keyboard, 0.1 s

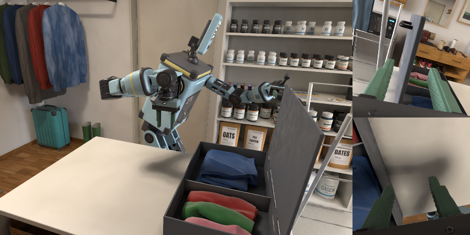R -32 384 935, -1 100 -1, -95 -1 31, 50. L 539 279 1114, -31 -1 -95, -95 -7 31, 49. Base. Camera 1467, 1 35 94, 100 -4 0

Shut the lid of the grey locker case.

L> a4 s6 x3
